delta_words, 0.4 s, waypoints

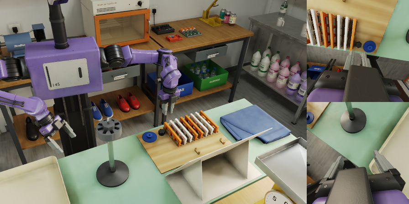R -361 875 848, 53 83 -17, -32 1 -95, 94. L 99 823 1031, -1 100 -1, -89 -1 -46, 24. Base. Camera 1006, 2 60 80, 100 -3 0

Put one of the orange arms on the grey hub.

R right 0 L right 13 down 99 away 38 tipaway 1 B500500500
